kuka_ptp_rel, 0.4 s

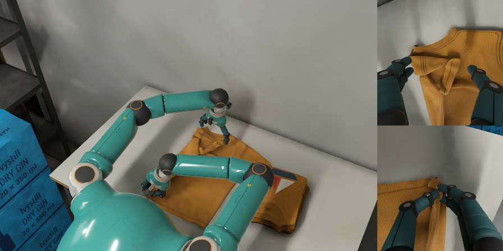R joints 120 27 -79 117 82 -62 21, 299 168 32, -6 43 -90, -11 89 43, 0, tips 0 -10 145, 12 3 147, -12 1 146. L joints 120 41 -77 63 -98 94 -51, 664 128 70, 14 19 -97, -14 -97 -21, 110, tips 0 64 146, 12 -63 147, -12 -62 147. Torso joints 352. Camera -362 -589 1327, 55 46 -70, 60 -80 -5

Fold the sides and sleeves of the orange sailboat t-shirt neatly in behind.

L: PTP_REL {A1 -0.42, A2 -0.36, A3 1.81, A4 -6.42, A5 2.51, A6 0.08, A7 2.01}
L: GRIP(110.5)
